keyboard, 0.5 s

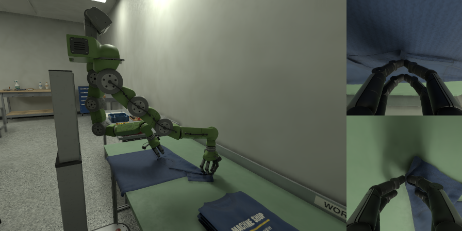R 246 585 1028, 5 100 3, -88 6 -48, 0, tips 18 -3 143, 18 13 145, -18 31 146, -18 -24 146. L -80 566 1231, 40 89 23, -49 0 87, 0, tips 18 3 146, 18 -5 147, -18 -4 147, -18 5 147. Base. Camera 1435, 1 22 98, 100 -3 0

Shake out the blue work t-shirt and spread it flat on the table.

L> d13 r38 w8 k1 j2 thumb 0 10 11 index 0 -11 17 middle 0 -12 17 ring 0 11 17
